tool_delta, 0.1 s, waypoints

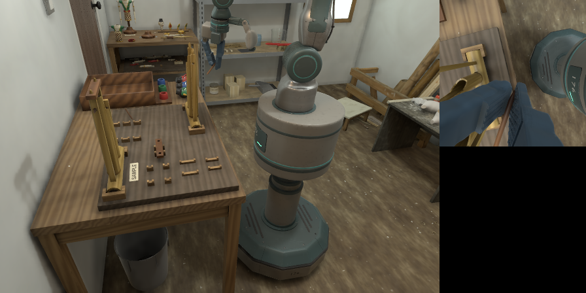R -8 360 1086, -7 99 13, 95 10 -29, 4. Base. Camera 1356, 1 56 83, 100 -2 0

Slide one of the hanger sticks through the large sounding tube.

R538444487511492471496 B500500500
